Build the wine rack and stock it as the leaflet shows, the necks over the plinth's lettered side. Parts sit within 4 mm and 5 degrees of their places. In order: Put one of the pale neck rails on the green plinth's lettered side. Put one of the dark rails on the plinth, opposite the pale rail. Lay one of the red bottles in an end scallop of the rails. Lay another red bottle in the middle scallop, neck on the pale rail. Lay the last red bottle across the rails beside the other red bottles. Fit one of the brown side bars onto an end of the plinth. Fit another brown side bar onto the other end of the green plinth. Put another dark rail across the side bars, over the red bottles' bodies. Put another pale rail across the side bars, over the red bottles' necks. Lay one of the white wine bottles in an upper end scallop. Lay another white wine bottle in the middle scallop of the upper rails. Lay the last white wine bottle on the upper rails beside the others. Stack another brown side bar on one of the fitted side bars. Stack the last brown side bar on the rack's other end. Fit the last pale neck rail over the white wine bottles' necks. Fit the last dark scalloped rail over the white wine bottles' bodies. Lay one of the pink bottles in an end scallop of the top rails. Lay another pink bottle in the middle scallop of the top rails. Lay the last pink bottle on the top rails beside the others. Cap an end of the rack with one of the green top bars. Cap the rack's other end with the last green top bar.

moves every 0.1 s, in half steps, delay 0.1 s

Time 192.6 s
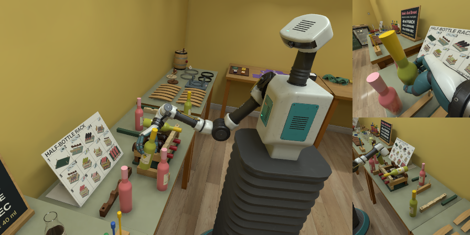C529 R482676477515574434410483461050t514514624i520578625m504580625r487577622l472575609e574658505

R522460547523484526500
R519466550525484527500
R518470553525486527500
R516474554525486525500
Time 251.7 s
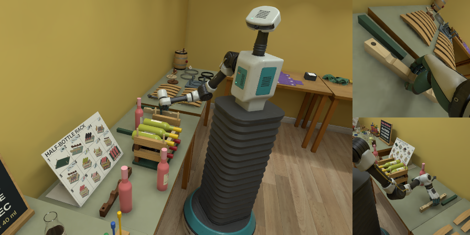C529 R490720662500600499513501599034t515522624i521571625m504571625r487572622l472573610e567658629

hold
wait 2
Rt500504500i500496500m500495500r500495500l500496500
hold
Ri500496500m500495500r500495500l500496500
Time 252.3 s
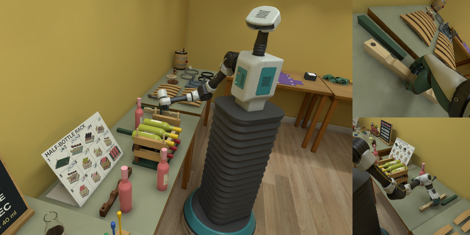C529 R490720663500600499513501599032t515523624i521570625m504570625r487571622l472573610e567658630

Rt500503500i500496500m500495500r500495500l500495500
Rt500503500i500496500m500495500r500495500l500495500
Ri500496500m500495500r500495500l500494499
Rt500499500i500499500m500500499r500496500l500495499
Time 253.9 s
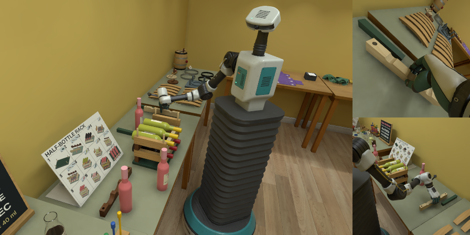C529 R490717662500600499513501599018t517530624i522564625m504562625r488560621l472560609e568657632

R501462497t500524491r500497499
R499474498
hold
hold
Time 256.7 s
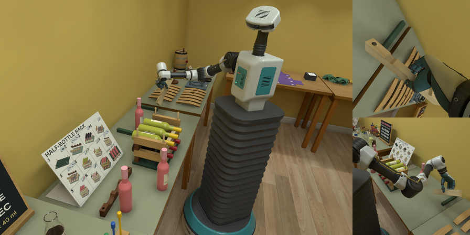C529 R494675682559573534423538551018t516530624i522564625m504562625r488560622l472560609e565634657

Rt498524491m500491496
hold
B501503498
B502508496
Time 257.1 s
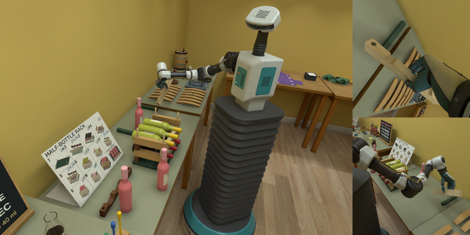C529 R494675683559573534423538551018t515530624i522564625m503562625r488560622l472560609e565633657

R502494495 B503513493
B504519489
B505524486
B507530483
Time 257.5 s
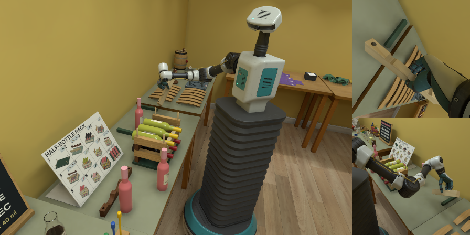C529 R498675679559574533424538553018t515530624i522564625m503562625r488560622l472560609e568633653

B508534480
B509539477
B510543475
B512548473
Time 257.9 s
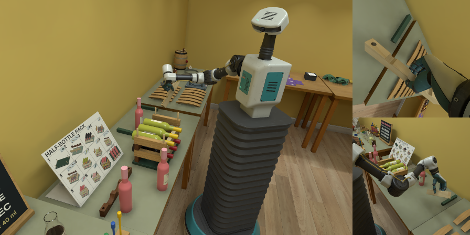C529 R508675670561574529428538558018t515530624i522564625m503562625r488560622l472560609e576633641

B513552470
B514556467
B515560465
B516563464
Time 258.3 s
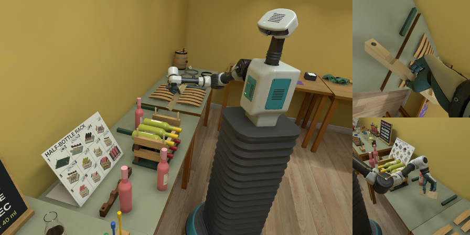C529 R521675657564574523433538564018t515530624i522564625m503562625r488560622l472560609e585633622

B517565463
B517567461
B517569460
B518571459
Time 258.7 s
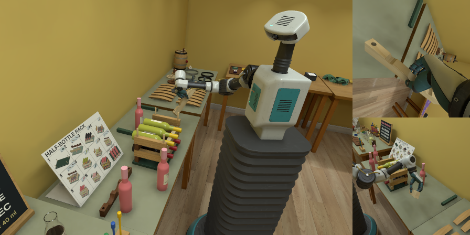C529 R536675637566574516441538571018t515530624i522564625m503562625r488560622l472560609e595633597

B519572458
B519572457
B519573458
B519573458
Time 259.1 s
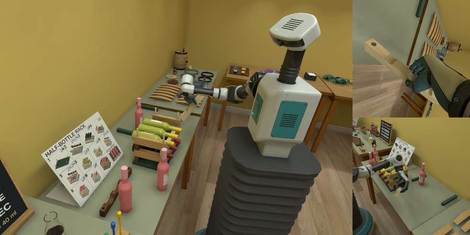C529 R549675615567574507450538578018t515530624i522564625m503562625r488560622l472560609e603633567

B519573457
B518572458
B518571459
B517569460
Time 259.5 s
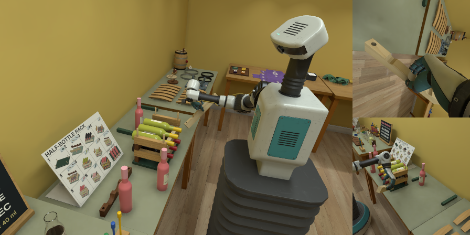C529 R559675591568574499461538584018t515530624i522564625m503562625r488560622l472560609e607633537

B517566461
B516563463
B515561465
B514558467
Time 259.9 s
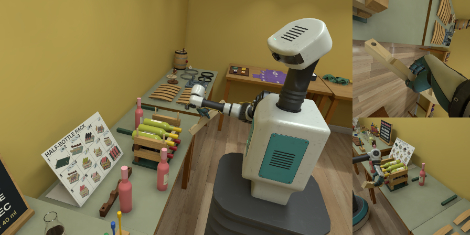C529 R566675568567574491470538588018t515530624i522564625m503562625r488560622l472560609e607633508

B514555468
B513551470
B511547473
B510542476
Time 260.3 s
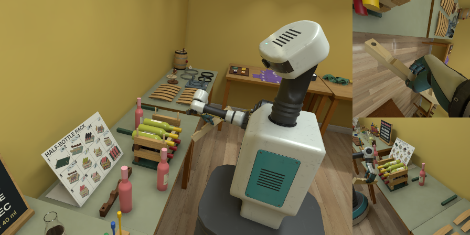C529 R569675549566574485479538590018t515530624i522564625m503562625r488560622l472560609e604633485

B509538478
B508532481
B506527484
B505522488
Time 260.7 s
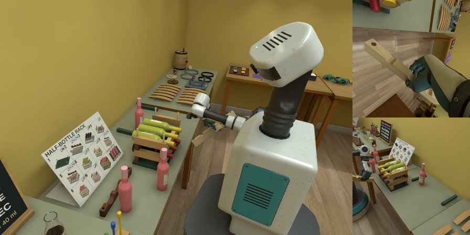C529 R571675536565574481484538591018t515530624i522564625m503562625r488560622l472560609e601633469

Rt499523492m501490495 B504517491
B503511494
B501505496
hold
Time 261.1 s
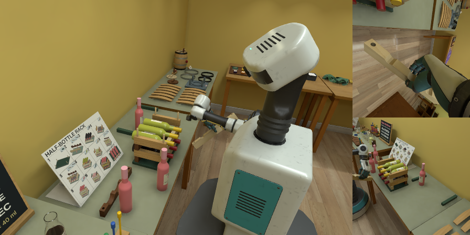C529 R571675531565573479487538592018t515529624i522563625m504562625r488560622l472560609e599633462

hold
hold
hold
hold
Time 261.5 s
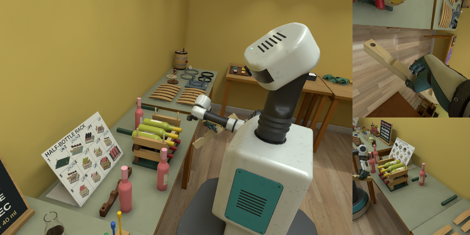C529 R571675531564574479487538592018t515529624i522563625m504561625r488560622l472560609e600633462

B498501501
B494502504
B492502505
hold
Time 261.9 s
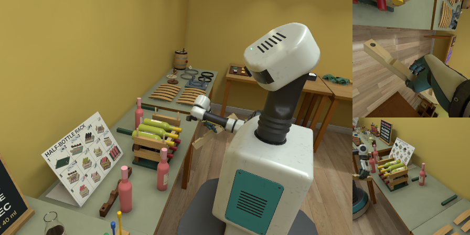C529 R570675530565573479486538592018t515529624i522563625m504561624r488560622l472560609e600633461

hold
hold
hold
hold
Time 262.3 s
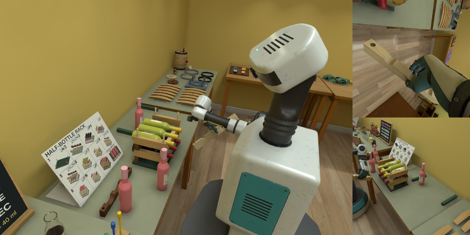C529 R571675530565574480486538592018t515529624i522563625m504561624r488560622l472560609e600633460

hold
Rt500525491m501491496
hold
hold
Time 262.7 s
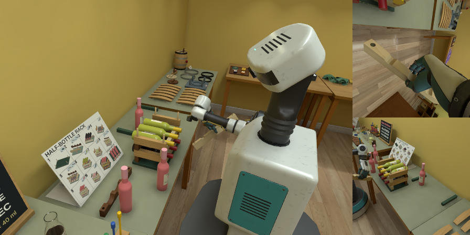C529 R571675530565573480486538592018t515529624i522563625m504562625r488560622l472560609e600633460

hold
R471482503497490508500
R445468506492478518500
R432462507491472521500
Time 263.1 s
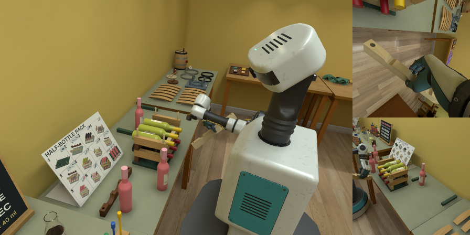C529 R567673530563576481480539590018t515529624i522563625m504562625r488560622l472560609e600633461

R436462505491472521500
R436464505492474523500
R438462505492474523500
R439466502492474523500
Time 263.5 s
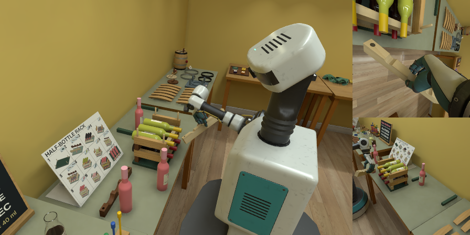C529 R555667532555583487459540582018t515529624i522563625m504562625r488560622l472560609e595631464

R439464502492474523500
R441464501492474523500
R441464501494474524500
R442466501494474524500
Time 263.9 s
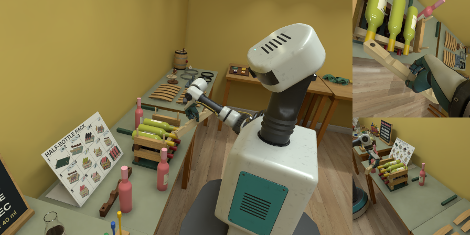C529 R540660533541591491435535568018t515529624i522563625m504562625r488560622l472560609e590629466

R444468498494474524500
R443470496496474523500
R442472494496474523500
R442478494496474523500
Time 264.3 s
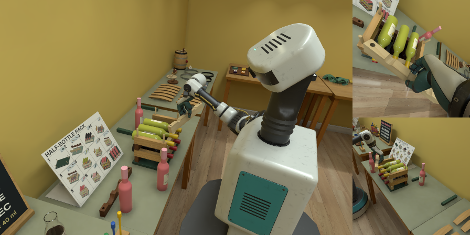C529 R527655534526596494419525552018t515529624i522563625m504562625r488560622l472560609e585627467

R443484492499472524500
R444494489500472522500
R446502489502472521500
R458512491503472520500
